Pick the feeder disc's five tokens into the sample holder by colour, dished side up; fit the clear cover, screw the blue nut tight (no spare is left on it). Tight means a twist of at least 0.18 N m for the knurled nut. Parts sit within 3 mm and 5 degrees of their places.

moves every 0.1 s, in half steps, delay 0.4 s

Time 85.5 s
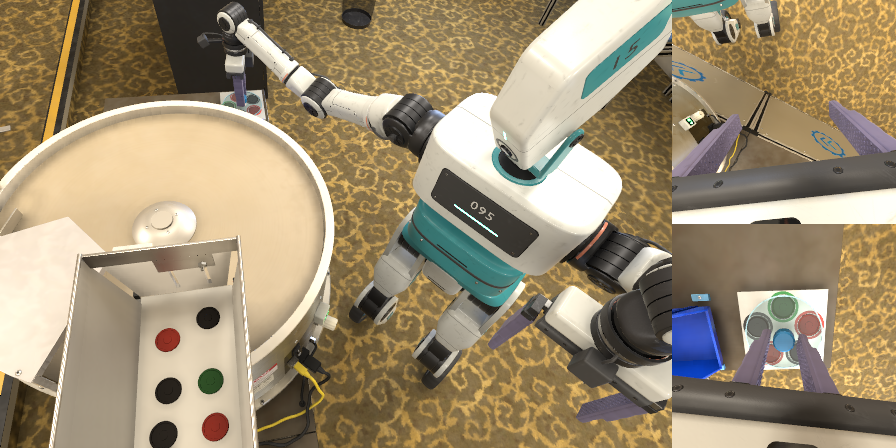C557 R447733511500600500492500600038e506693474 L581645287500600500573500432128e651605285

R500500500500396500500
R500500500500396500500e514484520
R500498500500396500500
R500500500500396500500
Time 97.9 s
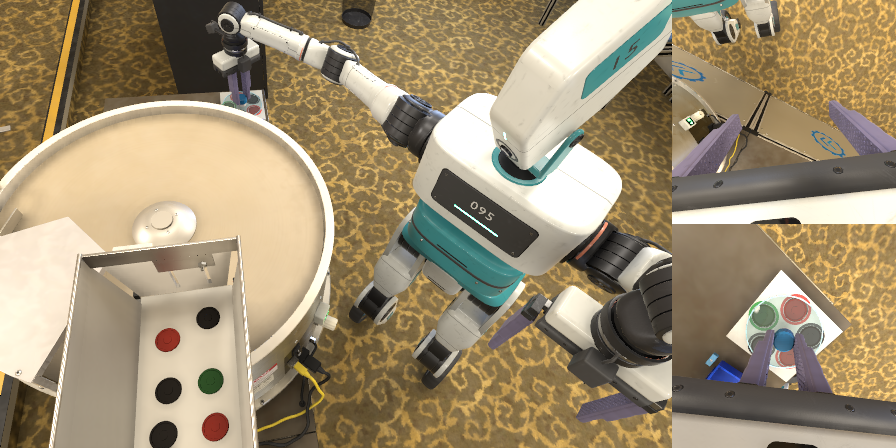C557 R447733511500600500571500571028e518678489 L581645287500600500573500432128e651605285

R500500500500594500500
R500500500500602500500
R500500500500604500500
R500500500500604500500
R500500500500604500500
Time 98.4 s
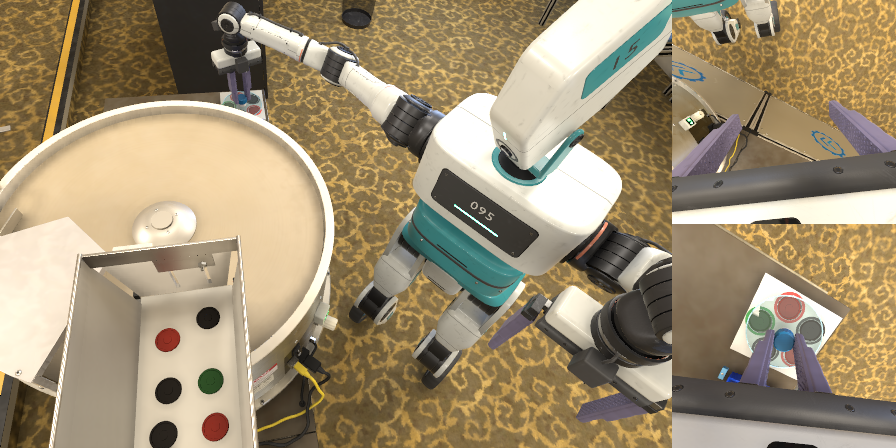C557 R447733511500600500590500544028e517679489 L581645287500600500573500432128e651605285

R500500500500606500500
R500500500498606500500
R500498500498604500500
R500498500500604500500e496508493
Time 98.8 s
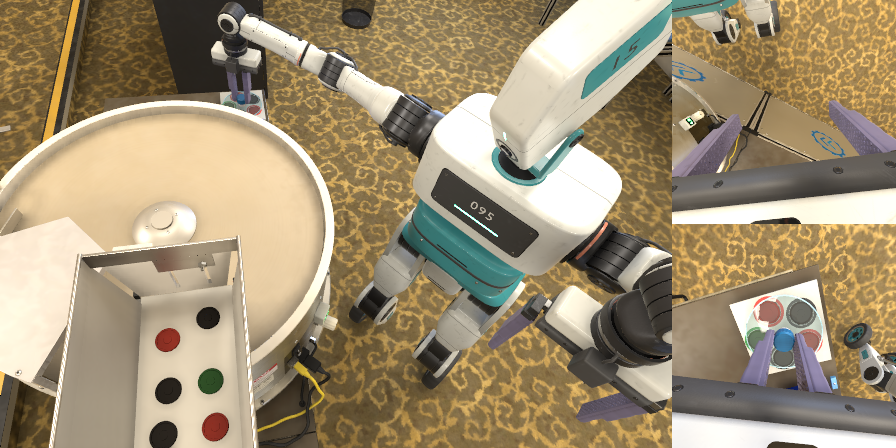C557 R447733511500600500595500468028e516682487 L581645287500600500573500432128e651605285

R500498500500604500500
R500498500498604500500
R500498500498604500500
R500498500498604500500
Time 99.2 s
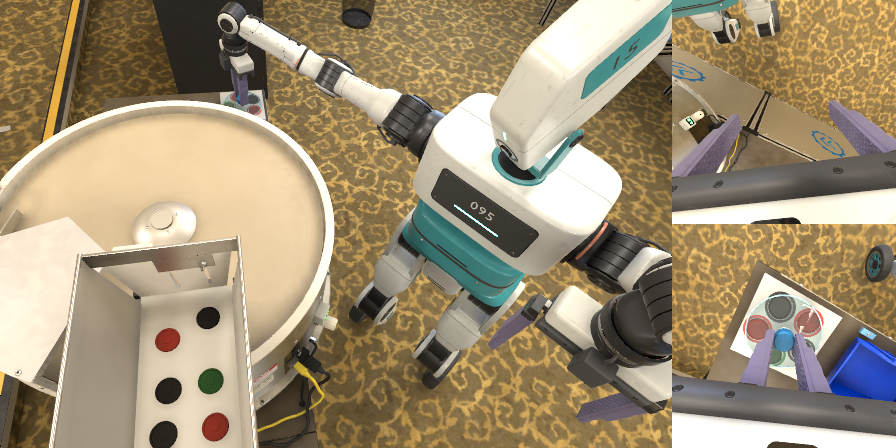C557 R447733511500600500543500410028e515685485 L581645287500600500573500432128e651605285

R500498500498604500500
R500498500498604500500
R500498500500604500500e490508489
R500498500500606500500
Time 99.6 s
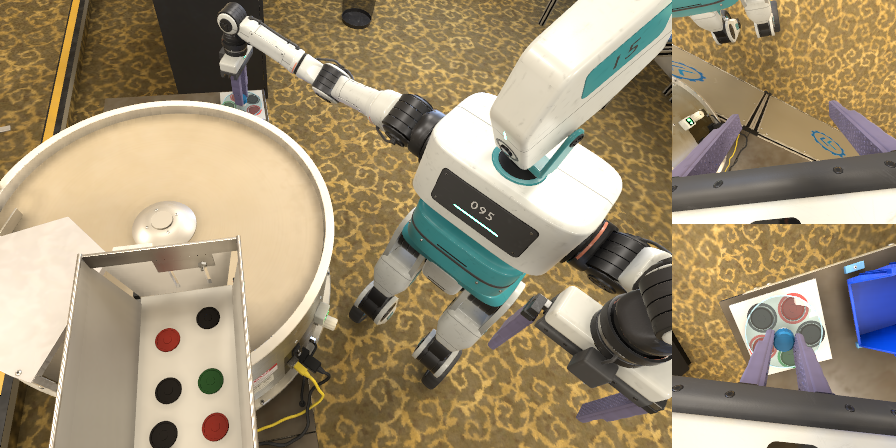C557 R447733511500600500466500406028e513688482 L581645287500600500573500432128e651605285

R500498500500606500500
R500498500500604500500
R500498500500604500500
R500498500500604500500
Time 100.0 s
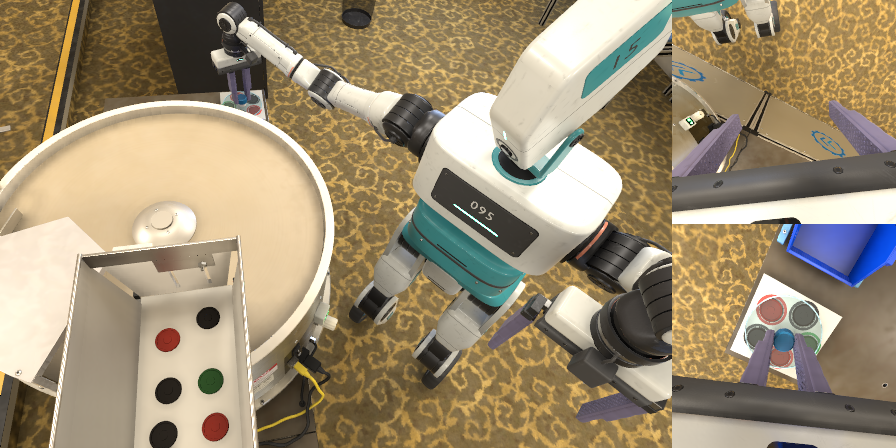C557 R447733511500600500409500459028e510690479 L581645287500600500573500432128e651605285

R500498500500604500500e494502492
R500498500500604500500e500498502
R500498502500604500500e501498502
R500498502500604500500e500498502
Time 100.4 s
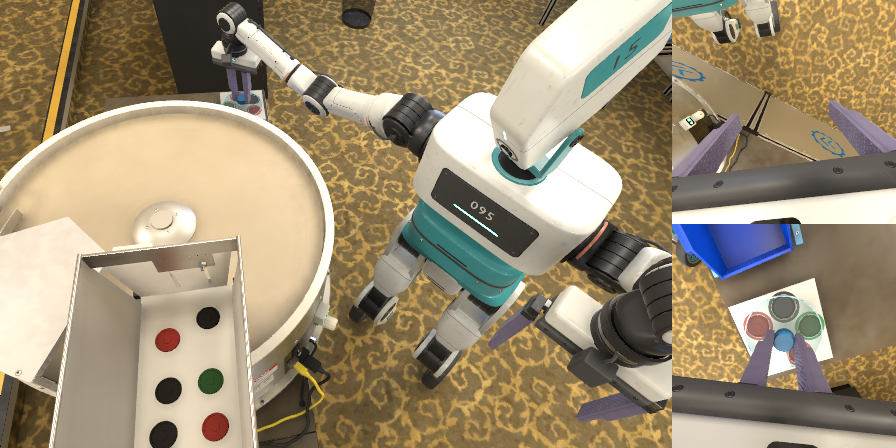C557 R447733511500600500407500537028e507693476 L581645287500600500573500432128e651605285

R500498500498604500500e500498500
R500498500498580500500
R500498500500538500500
R500498500500510500500
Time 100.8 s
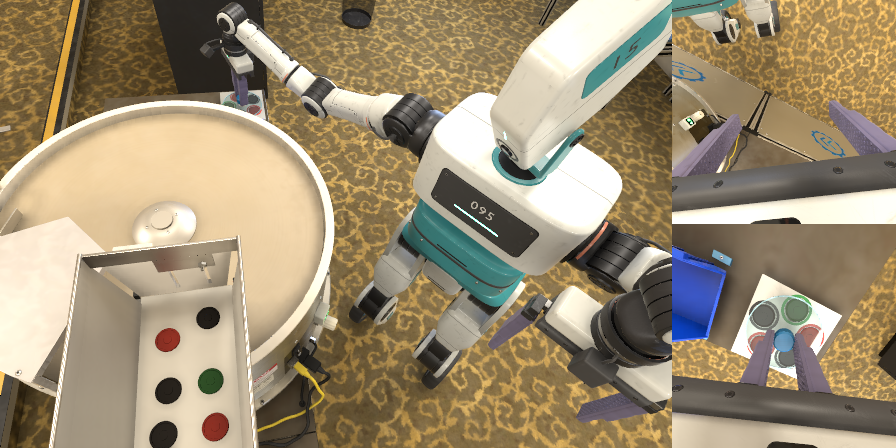C557 R447733511500600500461500592028e507693475 L581645287500600500573500432128e651605285

hold
hold
R500498502500500500510
hold
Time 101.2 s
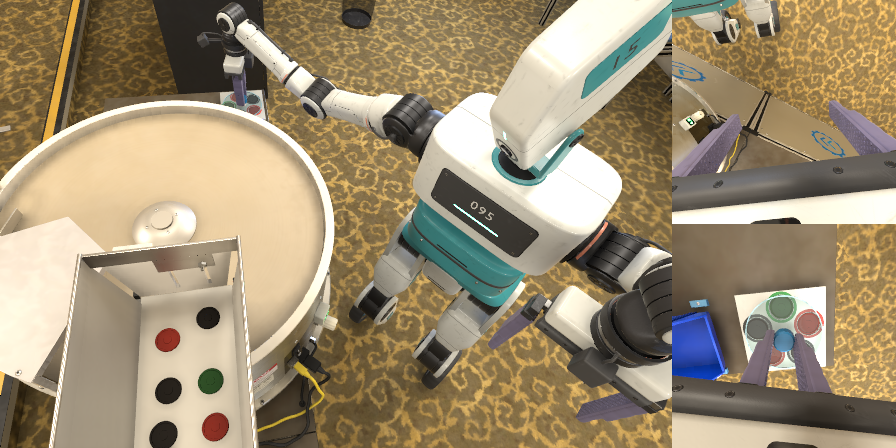C557 R447733511500600500506500600028e506694474 L581645287500600500573500432128e651605285

hold
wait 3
R502500499500476500500e508496510
R500500498500434500500
R500502500500406500500
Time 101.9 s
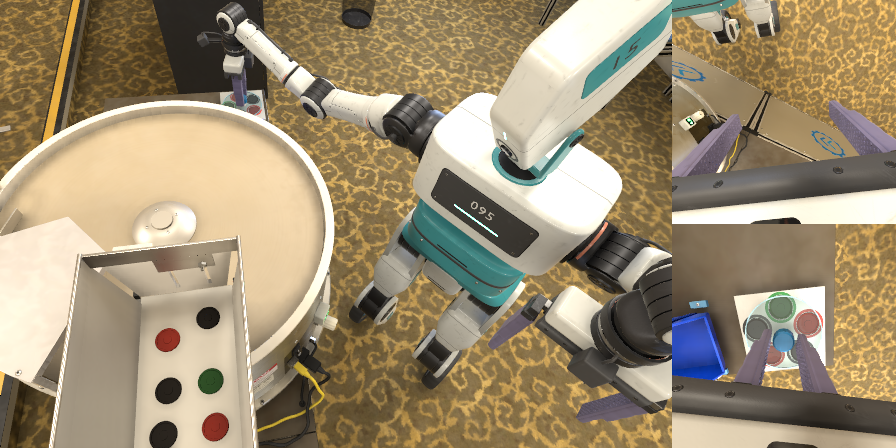C557 R447733512500600500507500600038e506693474 L581645287500600500573500432128e651605285

R500502500498396500500
R500500500498396500500
R500498500500396502500e516488520
R500498500500396502500
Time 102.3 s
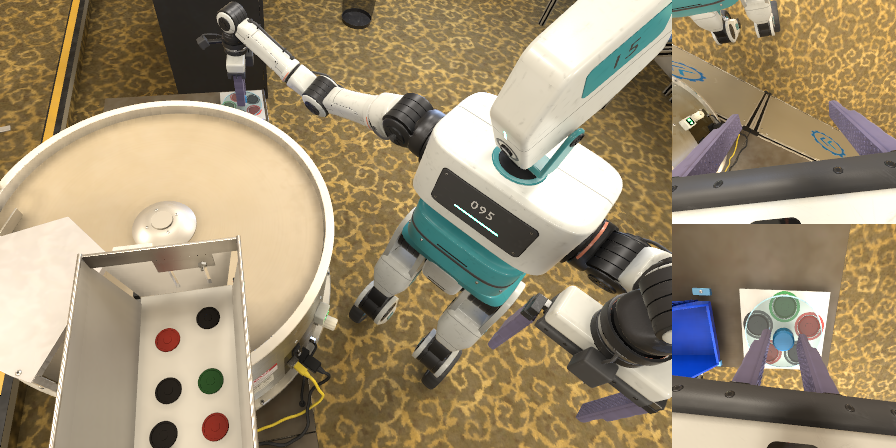C557 R447733511500600500483500599038e507692476 L581645287500600500573500432128e651605285

R500500500500396500500
R500500500500396500500
R500500500500396500500
R500500500500396500500
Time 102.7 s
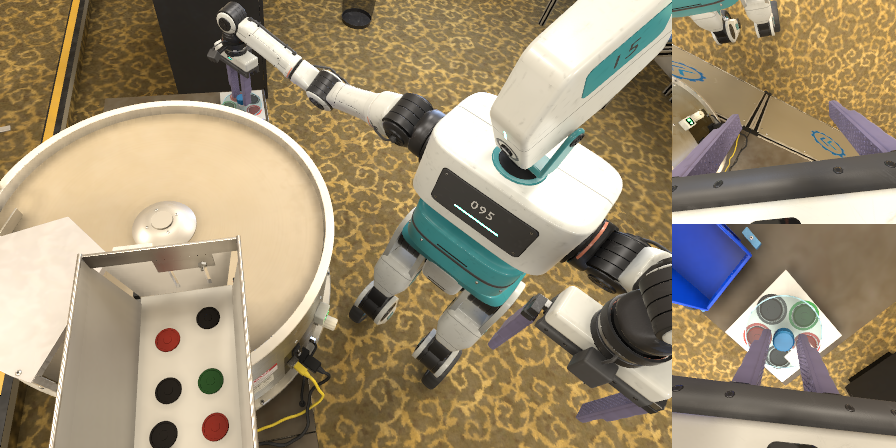C557 R447733511500600500418500558038e510690479 L581645287500600500573500432128e651605285

R500500500500396500500e513484515
R500500500500396500500
R500500500500396502500
R500500500500396502500
